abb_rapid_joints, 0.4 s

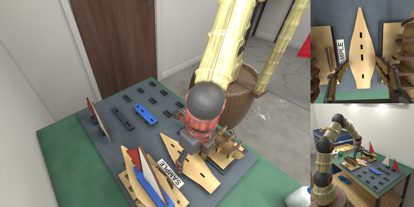R joints -32 17 26 85 -1 52 -63, 539 321 831, 0 -1 -100, -99 -11 0, 88. Torso joints 56. Base. Camera 765 501 1361, -36 -63 -69, -85 52 -4
MoveAbsJ [-32.4,16.9,26.0,85.5,-0.6,51.6,-63.4], vmax, fine, tool0;
g_MoveTo 88.2;
Set_torso [56.5];
Set_base [0.0,0.0,0.0];

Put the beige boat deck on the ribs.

MoveAbsJ [-32.4,15.5,24.6,85.2,-0.5,54.7,-63.5], vmax, fine, tool0;
g_MoveTo 77.0;
Set_base [0.0,0.1,0.0];
